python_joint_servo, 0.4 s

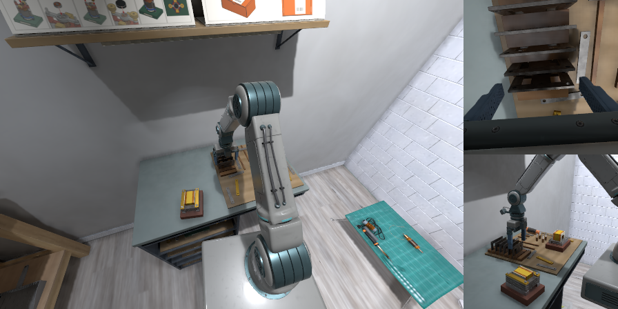R joints -4 40 5 102 -5 38 4, 573 71 82, 0 0 -100, 14 -99 0, 108. Torso joints 588. Base. Camera 2 137 749, 67 -11 -73, -17 -99 0
arm.servo_j([-0.066, 0.693, 0.093, 1.782, -0.088, 0.671, 0.062])
arm.gripper.move(0.108)
torso.move(0.588)
base.move(0.000, 0.000, 0.000)

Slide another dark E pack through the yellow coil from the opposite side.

arm.servo_j([-0.067, 0.702, 0.092, 1.782, -0.089, 0.660, 0.064])
